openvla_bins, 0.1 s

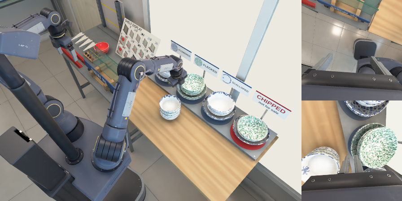R 173 -82 1255, 23 50 83, 78 -61 15, 13. L -454 -248 1135, 5 63 77, 83 40 -38, 110. Base. Camera 1084, -5 -63 -78

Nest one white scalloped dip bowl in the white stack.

114 137 120 129 127 125 31 128 128 128 128 128 128 255 128 128 128
